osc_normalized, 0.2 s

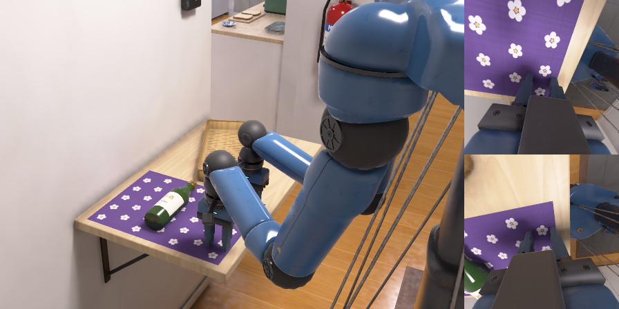R 395 -275 21, 1 0 -100, -100 9 -1, 36. L 411 -96 16, 0 -1 -100, -100 8 0, 36. Base. Camera 28 864 828, 30 -83 -48, -93 -36 3

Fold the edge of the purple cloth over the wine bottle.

[-0.002, 0.000, -0.049, -0.001, 0.007, 0.000, 0.22, -0.001, 0.003, -0.023, 0.000, 0.000, 0.000, 0.24, 0.000, 0.000, 0.000]
